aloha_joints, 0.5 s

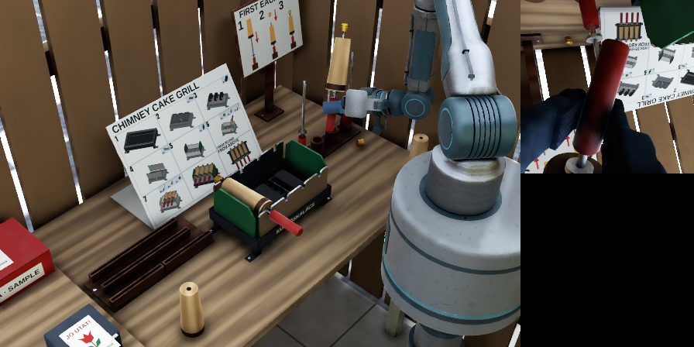R joints 63 56 130 -62 -74 23, 427 -321 221, 95 1 -33, 15 88 46, 22. Torso joints 318. Base. Camera -3 1202 1325, 29 -70 -65, -92 -38 0
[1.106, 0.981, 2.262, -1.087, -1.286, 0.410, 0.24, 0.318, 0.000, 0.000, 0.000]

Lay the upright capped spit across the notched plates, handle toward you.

[1.090, 0.883, 2.294, -1.445, -1.216, 0.762, 0.00, 0.318, 0.000, 0.000, 0.000]
